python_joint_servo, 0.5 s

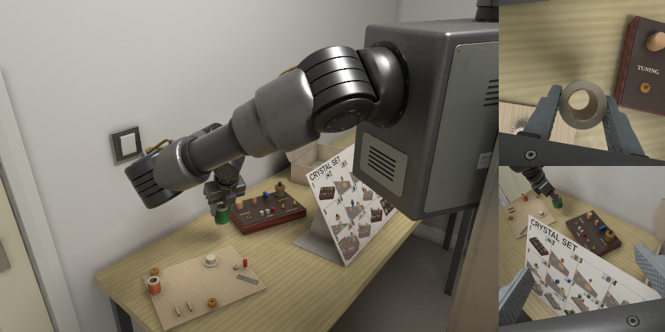R joints 53 52 -38 123 -64 5 -111, 493 -161 401, 25 80 -54, 97 -21 14, 110. L joints 42 49 -56 102 -69 -48 -50, 532 355 124, 41 6 -91, 17 -99 0, 44. Torso joints 891. Base. Camera -420 532 709, 87 -25 -42, -29 -96 -3
right.servo_j([0.929, 0.904, -0.657, 2.143, -1.110, 0.080, -1.936])
right.gripper.move(0.110)
left.servo_j([0.739, 0.849, -0.979, 1.773, -1.210, -0.830, -0.878])
left.gripper.move(0.044)
torso.move(0.891)
base.move(0.000, 0.000, 0.000)

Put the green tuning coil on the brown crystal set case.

right.servo_j([0.928, 0.904, -0.656, 2.143, -1.109, 0.081, -1.937])
left.servo_j([0.906, 0.609, -1.034, 1.391, -1.101, -0.738, -1.254])
left.gripper.move(0.041)
